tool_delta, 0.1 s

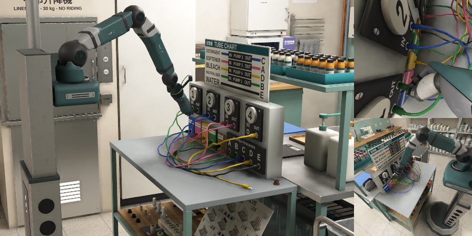R 70 530 2496, 31 44 84, 23 82 -52, 0, tips 14 40 124, 16 56 126, 7 45 63. Camera 707, 0 22 98, 100 0 0

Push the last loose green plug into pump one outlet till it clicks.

R499501499500500500500t501492500i500505499m500499509
